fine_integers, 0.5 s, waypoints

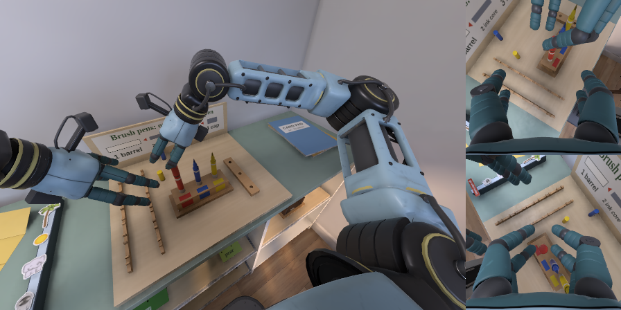R 459 -49 210, 28 50 -82, 87 -50 0, 24, tips 19 -20 131, 19 20 131, -19 20 131, -19 -20 131. L 422 37 210, 29 -49 -82, -86 -51 0, 112, tips 18 65 131, 19 -65 131, -19 -65 131, -19 65 131. Base. Camera 125 -43 470, 64 -38 -67, -51 -86 0
45891,-4917,20952,-23692,-13749,-7458,2408,1862,-2015,13140,1857,2013,13126,-1857,2010,13118,-1857,-2029,13118,42163,3718,20957,23817,-13602,7455,11170,1846,6492,13119,1857,-6470,13104,-1857,-6478,13107,-1857,6474,13104,0,0,0

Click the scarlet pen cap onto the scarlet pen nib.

45788,-5089,20752,-23614,-13781,-7488,314,1862,-795,13144,1857,1113,13127,-1857,1039,13118,-1857,-1057,13118,42115,3691,20946,23818,-13602,7456,11170,1850,6492,13117,1857,-6477,13098,-1857,-6486,13100,-1857,6478,13099,-32,39,3
